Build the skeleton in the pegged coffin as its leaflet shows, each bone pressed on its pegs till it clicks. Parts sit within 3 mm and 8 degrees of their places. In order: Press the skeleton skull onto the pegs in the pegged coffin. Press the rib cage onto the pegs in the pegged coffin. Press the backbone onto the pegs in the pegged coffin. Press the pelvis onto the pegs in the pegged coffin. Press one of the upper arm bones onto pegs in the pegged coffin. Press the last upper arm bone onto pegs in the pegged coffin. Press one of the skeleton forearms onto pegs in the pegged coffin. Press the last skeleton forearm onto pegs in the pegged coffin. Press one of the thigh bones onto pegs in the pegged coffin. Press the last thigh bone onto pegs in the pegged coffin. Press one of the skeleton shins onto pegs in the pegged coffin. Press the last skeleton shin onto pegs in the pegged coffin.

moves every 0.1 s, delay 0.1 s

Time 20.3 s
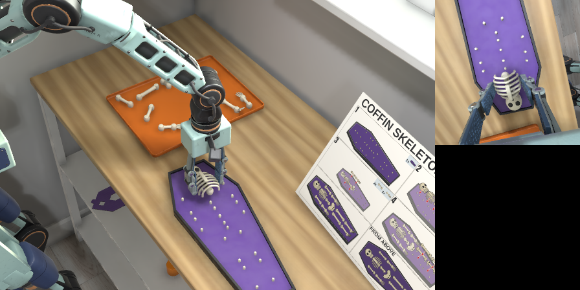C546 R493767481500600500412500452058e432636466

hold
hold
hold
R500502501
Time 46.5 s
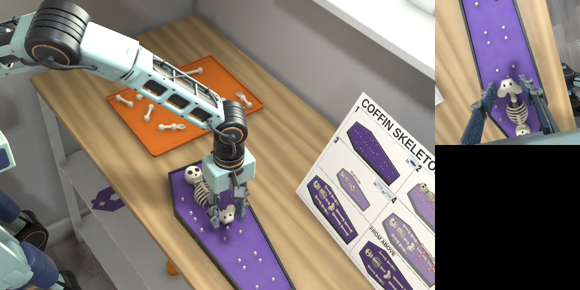C546 R505768457501600501412501453052e434645454

R500504499
hold
hold
R500501500
R500503500500499500500
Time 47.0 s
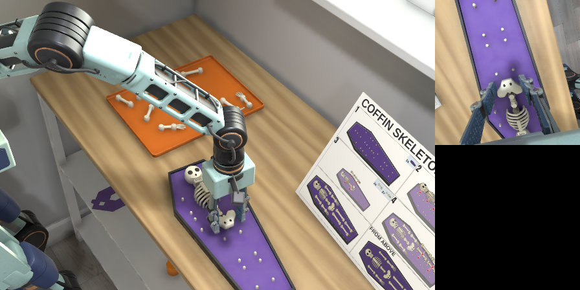C546 R505770457501600500412501453052e435647454

R500505500
R500506500
R500506500
R500506500
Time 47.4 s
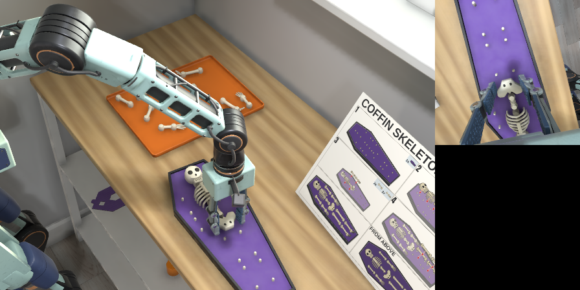C546 R505772457501600500412501453052e435648454

R500507500
R500508500
R499511500
R499513500500500500500
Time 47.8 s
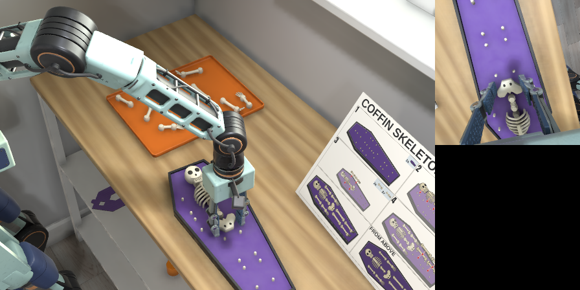C546 R505773457501600501412501453052e436649454

R499513500
hold
hold
R499507500
R500501501500500500510
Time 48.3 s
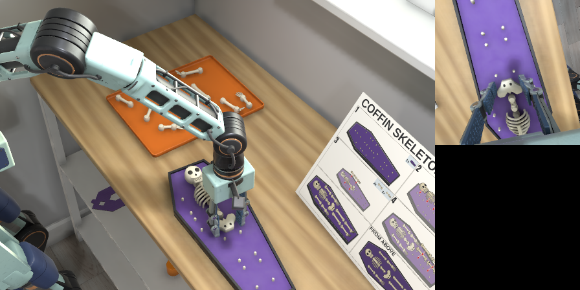C546 R505773457501600501412502452052e436650454

R500500501500500500508
hold
R500499500
hold
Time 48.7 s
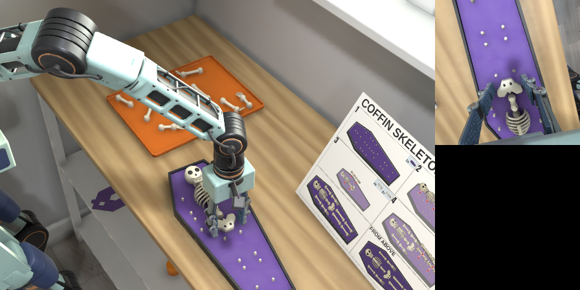C546 R505773457501600501412502453060e436649454

hold
R500497500
R500490500
R499483502500500500461
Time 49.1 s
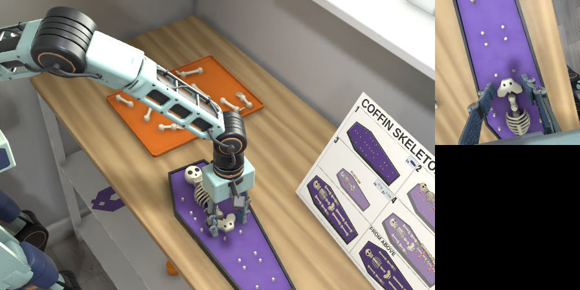C546 R505773457501600501412502453060e435649454

R491480513500499500500
R482480528500498500500
R473487543500496500500
R468495551500495501500
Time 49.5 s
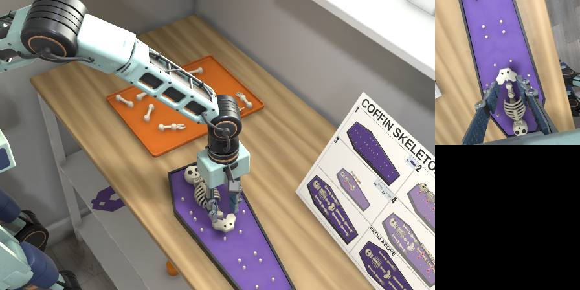C546 R501765463502600501413502451033e432641457

R466499554500494501500
R465500556500493501500
R464500556500493501500
R465500555500494501500
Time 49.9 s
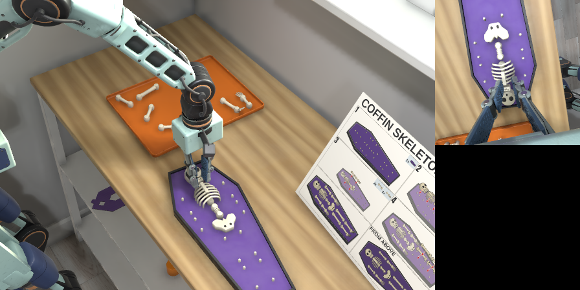C546 R485764489502600500418501443021e427629471

R465500555500494501500
R465500556500493501500
R465500554500493501500
R465500554501493500500
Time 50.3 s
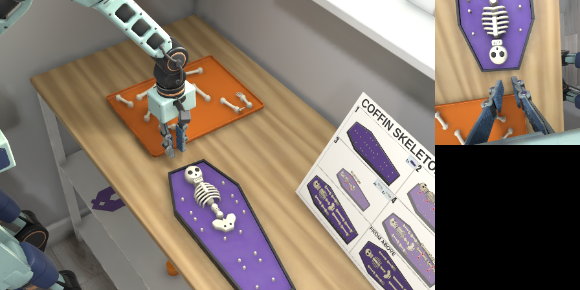C546 R470763513501600500424501435021e423624485

R464500556501493500500
R464500556500493501500
R465500555500493501500
R465500556500493501500
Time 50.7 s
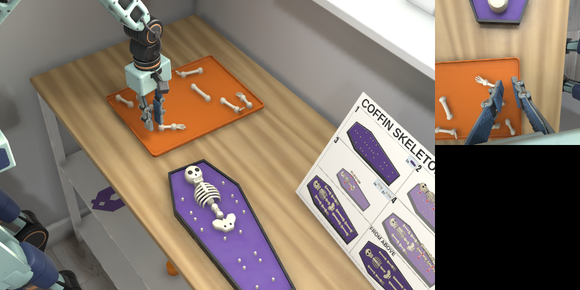C546 R455764537501600500431501427021e419623500

R465500555500494501500
R465502554500494501500
R469508548501495500500
R474514540501497500500
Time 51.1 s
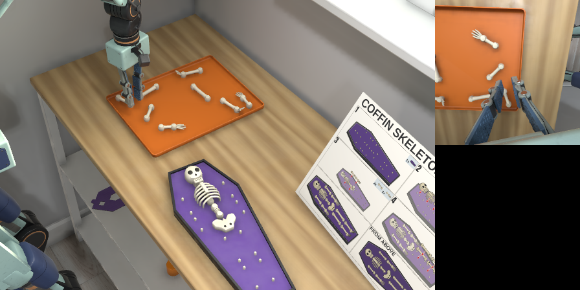C546 R442764557500600500437500422021e417624511

R484519524
R494520511501499500500
R499513502
hold
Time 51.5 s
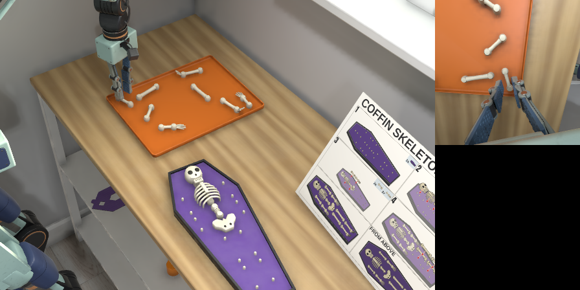C546 R434771569500600500440500420021e416630522

R500500499500500500500
hold
hold
R501507500
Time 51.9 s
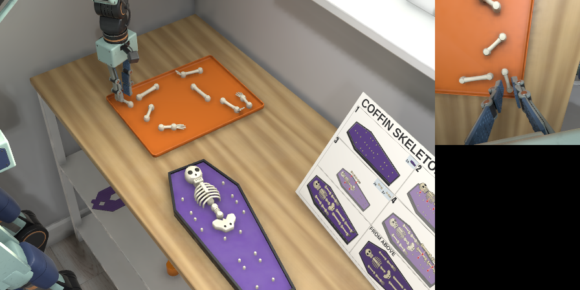C546 R434772569500600500440500420021e417630522

R501512500
R500511500
R500507500
hold
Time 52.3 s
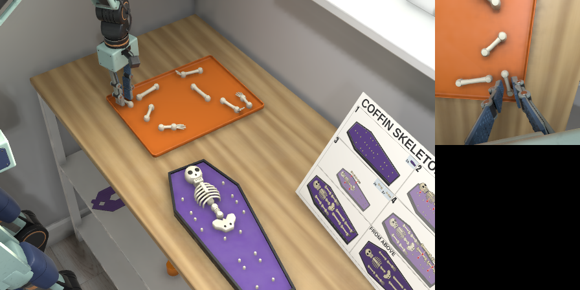C546 R434776569500600500440500420021e418633524

hold
R500500500500500500479
hold
hold
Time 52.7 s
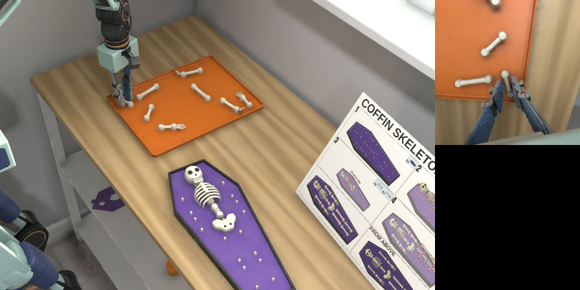C546 R434777569500600500440500420010e418633525

hold
hold
hold
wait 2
R500490500
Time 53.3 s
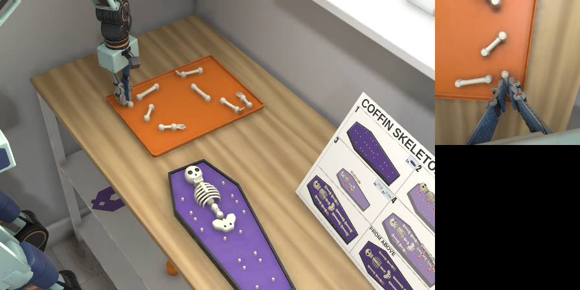C546 R434777569500600500440500420008e418633525

R501480498
R506473487500501500500
R513472474500502500500
R521479458500505501500
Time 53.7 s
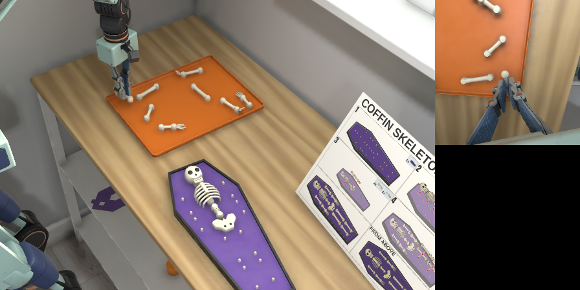C546 R435769567501600500440501420008e416628520

R527489446499507501500
R529497441500508501500
R530499439500509500500
R529500440499509500500
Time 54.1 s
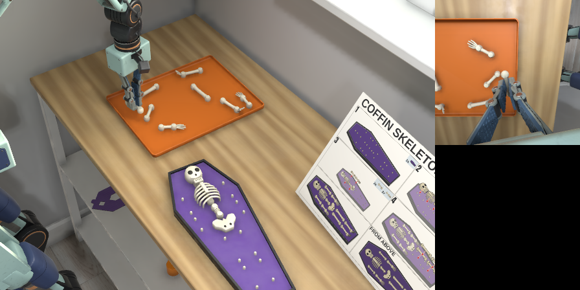C546 R447763542500600501431500427008e418622499

R530500439499508500500
R530501439499508500500
R530500439499509499500
R529500441500509499500
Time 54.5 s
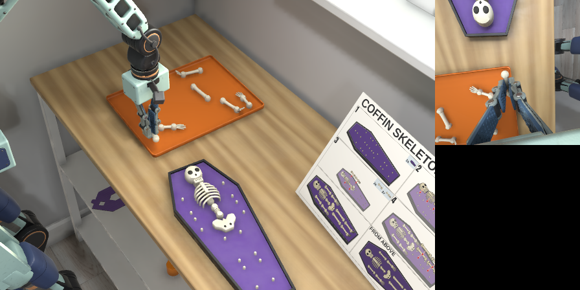C546 R459763519500600500424500435008e420622488

R530500440500509500500
R530500439499509500500
R529501442499508500500
R526504447499506499500
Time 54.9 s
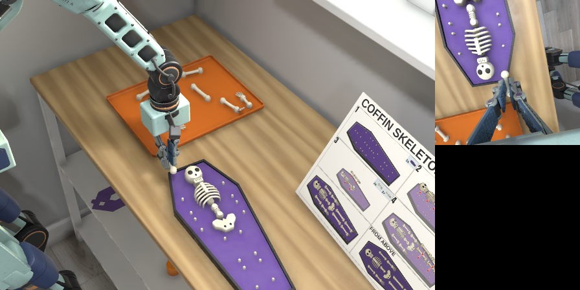C546 R473763490499600500415500448008e423625469

R523508453499505499500
R515514469
R507518485500501500500
R502512496
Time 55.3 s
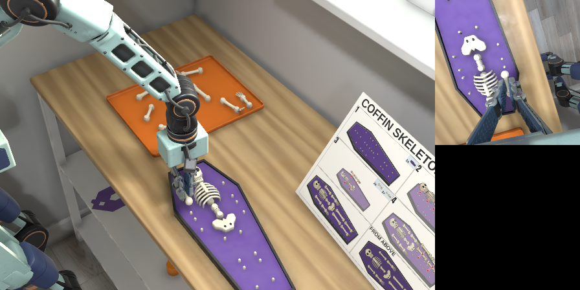C546 R481767473500600500412500453008e425630462

R501504499
hold
hold
R500501501500501500500
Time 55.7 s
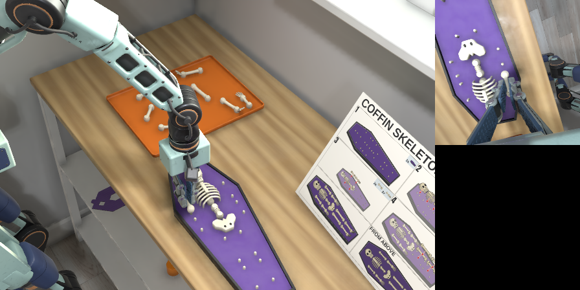C546 R481770472500600500412500453008e427633462

R501503501
R501505500
R500505499
R500506500
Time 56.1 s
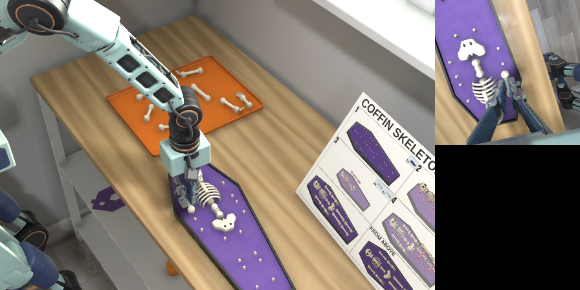C546 R482771472500600500411500454008e428634462

R500507501
R500507500
R500508500
R499510500
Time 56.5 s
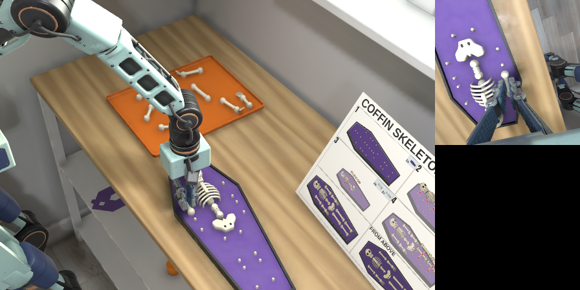C546 R482773472500600500411500454008e429634462

R499512500
R499512501500500500500
hold
hold
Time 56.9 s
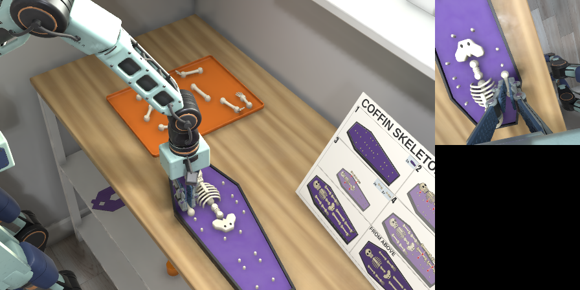C546 R481773472501600499411500454008e429634462

R500505501
R500500501500500501510
R500499501500500500508
hold
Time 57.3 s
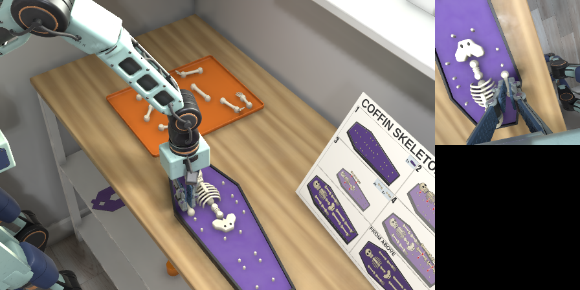C546 R482773472500600499411500454012e429634463

hold
hold
R500499500
R500497500
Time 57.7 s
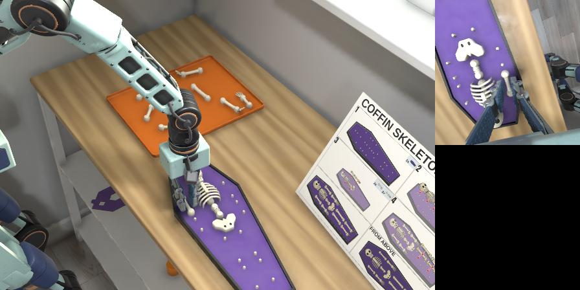C546 R481773472500600499411500454016e429634462

R500490500
R499483503500500500505
R495480515500502500500
R489481530500505501500
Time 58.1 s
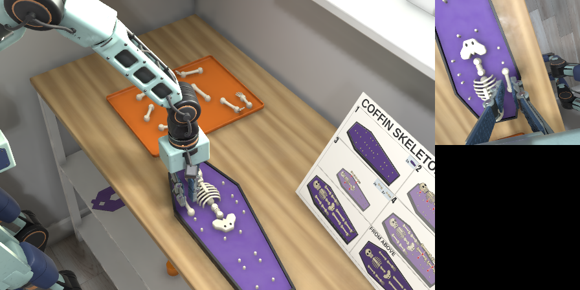C546 R481768473501600500411500454019e426631463

R484488547500510501500
R480495558500513500500
R479500560500515500500
R478500562500516500500
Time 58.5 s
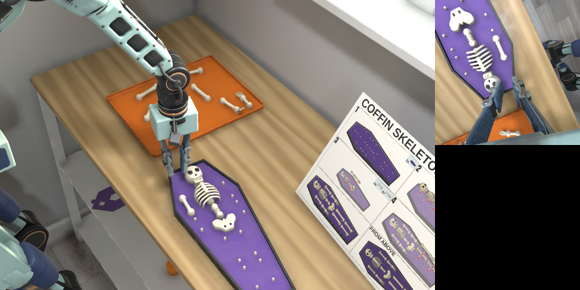C546 R474763494501600500405500468021e423625474

R478500561500516501500
R479500561500515501500
R479500561500515500500
R478500562500516500500
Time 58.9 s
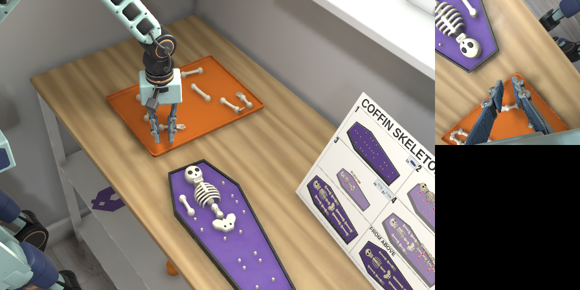C546 R465763521500600499400500491021e421623493

R478500561500516500500
R480502559500515500500
R482508555501512500500
R485515544501508500500
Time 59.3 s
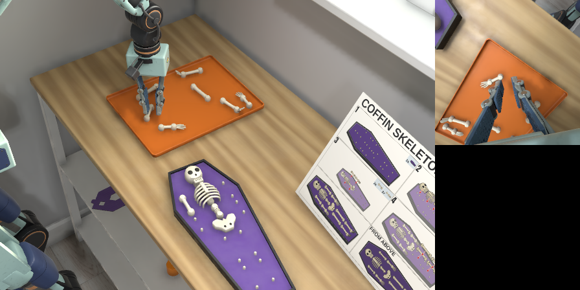C546 R456764547500600499401500514021e416624511

R491519526501504500500
R496520511500502500500
R499513502
hold
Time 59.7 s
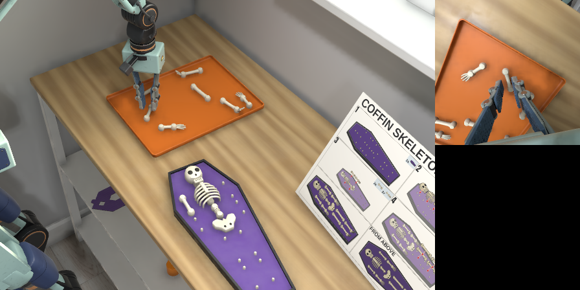C546 R452772557500600499402500520021e417630521

hold
hold
R500507500501500500500
R500513500502499500500
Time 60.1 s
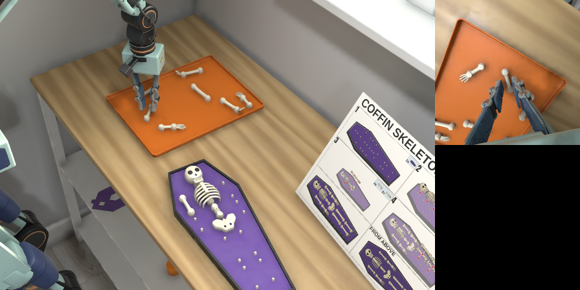C546 R452772557500600499402500520021e417631522

R500512499
R500506500
R500502500
R500501500
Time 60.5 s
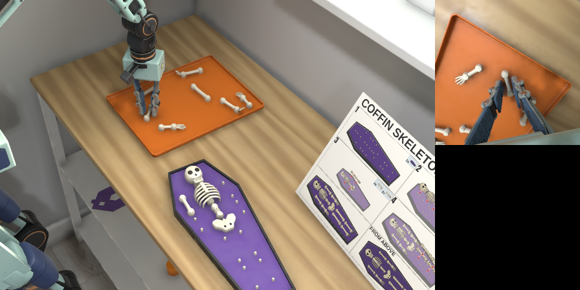C546 R452776557500600501402500519021e420633522

R500500500500500500479
hold
hold
R500500500
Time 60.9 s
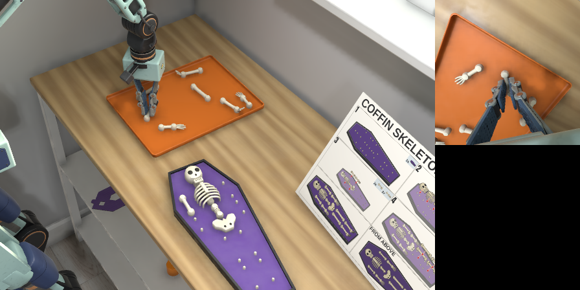C546 R452777557500600501402500519009e420633522

hold
hold
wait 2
R500491500
R501482498
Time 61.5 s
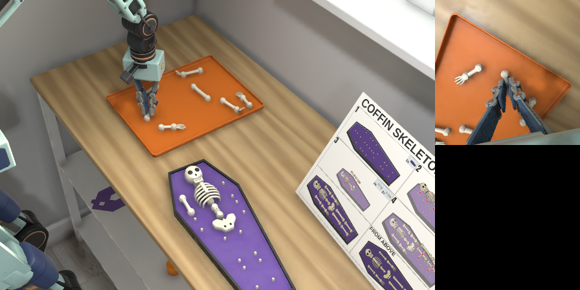C546 R452776557500600501402500519008e419632522

R508474490500499500500
R516471479500496500500
R526479464500492501500
R535488453500488501500
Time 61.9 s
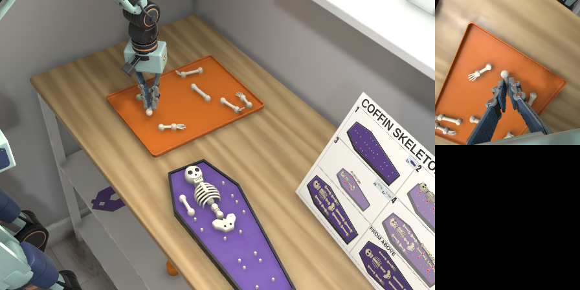C546 R456767553501600501401501517008e417627516

R539497449500485501500
R540500447500484500500
R538500448500485500500
R539500448500485499500
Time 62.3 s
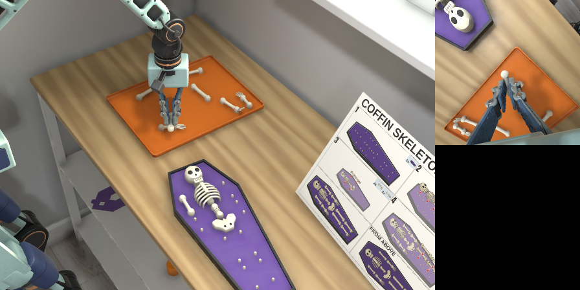C546 R471764531499600501400499496008e424627499

R540500448500484499500
R540500447499484499500
R539500448499485499500
R539501448500485499500
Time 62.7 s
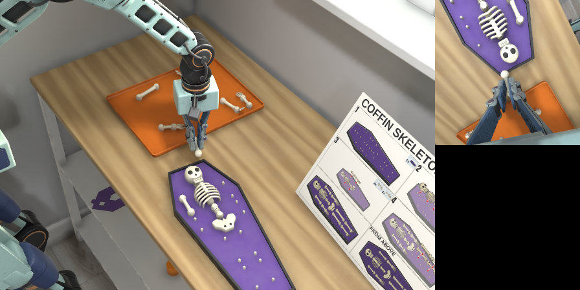C546 R490763505499600500405499470008e432635480

R534505454500487500500
R529509461500491499500
R518514476500495499500
R509517488
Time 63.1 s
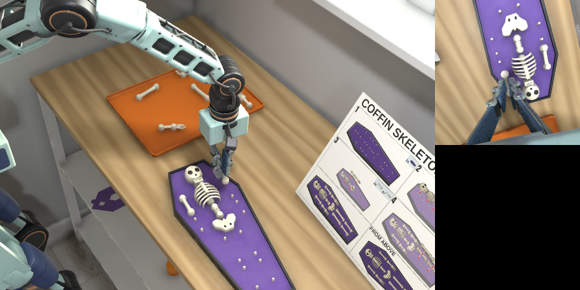C546 R503765488499600501411499455008e436642471

R503512497499499499500
R501504500
hold
hold
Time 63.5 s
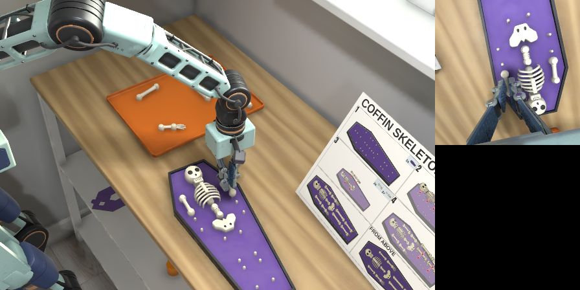C546 R506770485500600500412500453008e439647470

R500501501
R500503501
R500504501
R500505501
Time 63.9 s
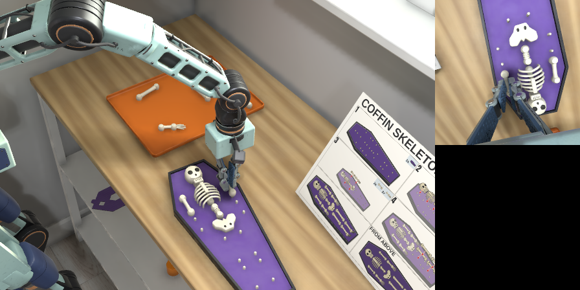C546 R506770485500600500412500453008e439647470

R500506500
R500507500
R500507500
R499509500
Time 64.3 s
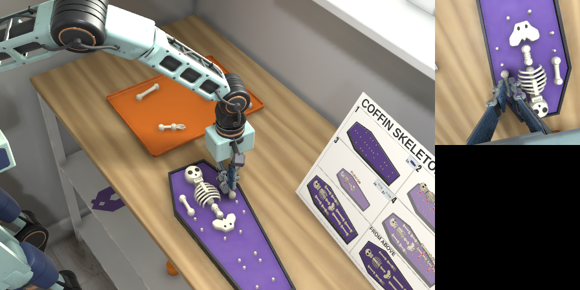C546 R506773485500600500412500453008e439648470

R499512500
R499514500
R499514500
hold
